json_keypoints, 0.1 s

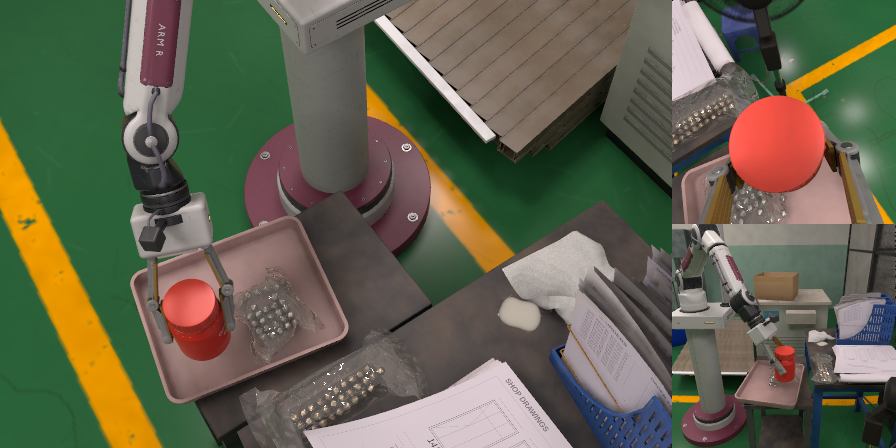R 536 541 120, 22 56 -80, 93 -37 0, 74. Camera 613 1122 1233, -25 -46 -85, -84 54 -5
{"arm": {"points": [509.4, 473.7, 215.5, 492.1, 558.8, 120.2, 579.6, 523.8, 119.8]}}

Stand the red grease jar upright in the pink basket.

{"arm": {"points": [520.1, 465.7, 159.4, 509.6, 549.1, 64.0, 587.3, 516.3, 64.0]}}
